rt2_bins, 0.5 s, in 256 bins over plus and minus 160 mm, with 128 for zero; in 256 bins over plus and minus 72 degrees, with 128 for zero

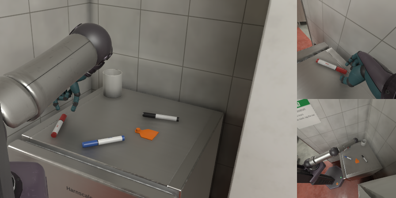R 610 -196 50, -27 11 -96, 39 92 0, 23, tips 15 20 125, 15 73 125, 7 43 74, -10 40 66, -22 39 60. Camera -390 -108 543, 84 -34 -42, -34 -94 6

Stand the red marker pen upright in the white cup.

0 128 129 128 128 128 128 194 128 128 128 128 128 128 128 128 128 128 128 128 128 128 128
